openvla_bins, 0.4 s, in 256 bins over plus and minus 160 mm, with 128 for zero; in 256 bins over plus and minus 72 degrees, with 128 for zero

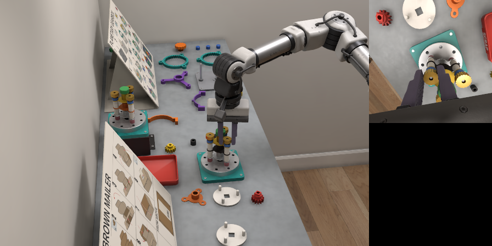R 120 46 1408, 3 83 55, -100 -2 9, 23. Base. Camera 1740, -3 -83 -55

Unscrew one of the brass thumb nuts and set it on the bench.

131 127 128 126 58 81 33 128 128 128
